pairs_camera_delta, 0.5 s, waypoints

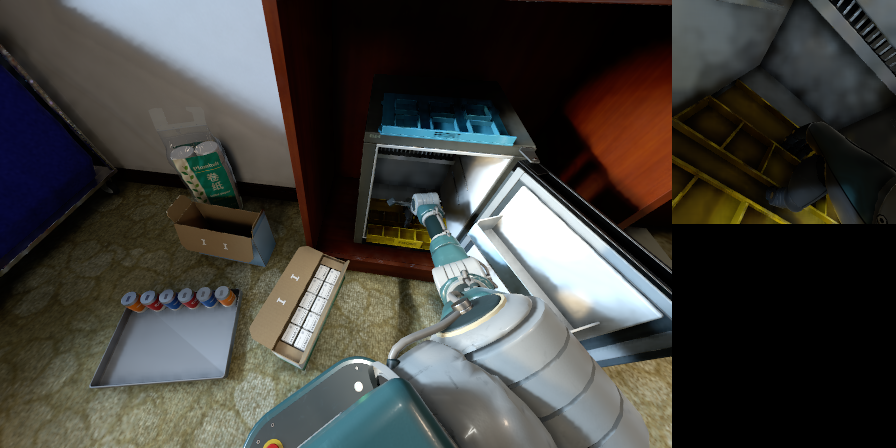R 285 -22 973, 1 63 77, 16 -77 62, 54, tips 15 12 125, 21 81 126, 4 82 126, -12 82 122, -27 78 109. Base. Head -32 52. Camera 938, 0 -61 -79

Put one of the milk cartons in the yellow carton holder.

position x=-10 y=-12 z=-63 rotation rx=-0.1 ry=+0.0 rz=+0.0 grip=+11 thumb thumb_x=+0 thumb_y=-5 thumb_z=+0 index index_x=+0 index_y=+5 index_z=+0 middle middle_x=+0 middle_y=+5 middle_z=+0 ring ring_x=+0 ring_y=+5 ring_z=+0 little little_x=+0 little_y=+10 little_z=+0 | base forward=+0 left=+0 turn_left=+0.0 | head pan=+0.1 tilt=+0.0
